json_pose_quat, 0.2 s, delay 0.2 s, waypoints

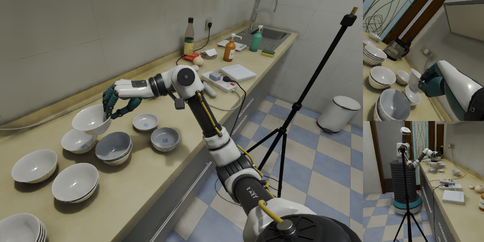R 531 -157 1050, 26 58 -77, 23 74 63, 0, tips 17 42 123, 21 54 126, 4 51 125, -13 56 120, -28 49 109. Base. Head -38 37. Camera 105 -57 1384, 57 -49 -66, -61 -79 5
{"arm": {"position": [0.531, -0.157, 1.050], "rotation": [0.086, 0.152, 0.929, 0.327], "gripper": 0.000, "thumb": [0.017, 0.042, 0.123], "index": [0.021, 0.054, 0.126], "middle": [0.004, 0.051, 0.125], "ring": [-0.013, 0.056, 0.120], "little": [-0.028, 0.049, 0.109]}, "base": [0.000, 0.000, 0.000], "head": [-0.661, 0.644]}

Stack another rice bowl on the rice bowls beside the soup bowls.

{"arm": {"position": [0.477, -0.077, 1.034], "rotation": [0.057, 0.042, 0.909, 0.411], "thumb": [0.019, 0.075, 0.104], "index": [0.019, 0.031, 0.114], "middle": [0.005, 0.038, 0.118], "ring": [-0.012, 0.054, 0.119]}, "base": [0.000, 0.001, -0.001]}
